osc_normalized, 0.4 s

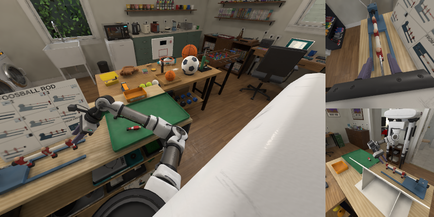R 707 118 110, 10 80 -60, 99 -12 0, 42. Base. Camera 237 -49 556, 59 -43 -68, -59 -81 0

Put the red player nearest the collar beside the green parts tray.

[0.010, 0.064, -0.047, 0.000, 0.000, 0.000, 0.24, 0.000, 0.000, 0.000]
